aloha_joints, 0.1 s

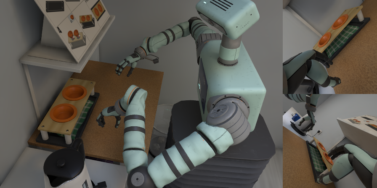R joints 0 82 -9 130 87 -16 -9, 420 -241 957, 40 36 -84, 59 61 53, 60, tips 13 3 105, 18 75 105, 3 75 106. L joints 56 37 -50 126 74 -125 113, 442 65 924, 0 0 -100, -99 12 0, 40, tips 12 -13 105, 18 -66 106, 3 -66 106. Torso joints 237. Base. Camera 331 772 1692, 0 -77 -64, -100 -5 7
[0.974, 0.646, -0.867, 2.191, 1.292, -2.180, 1.968, 0.50, 0.012, -0.013, 0.105, 0.018, -0.066, 0.106, 0.003, -0.066, 0.106, -0.001, 1.430, -0.160, 2.277, 1.515, -0.274, -0.150, 0.75, 0.013, 0.003, 0.105, 0.018, 0.075, 0.105, 0.003, 0.075, 0.106, 0.237, 0.000, 0.000, 0.000]

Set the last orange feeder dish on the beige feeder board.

[0.974, 0.645, -0.868, 2.189, 1.291, -2.179, 1.966, 0.50, 0.013, -0.012, 0.105, 0.018, -0.066, 0.106, 0.003, -0.066, 0.106, -0.026, 1.440, -0.158, 2.278, 1.547, -0.253, -0.199, 0.75, 0.013, 0.002, 0.105, 0.018, 0.075, 0.105, 0.003, 0.076, 0.106, 0.237, 0.000, 0.000, 0.000]
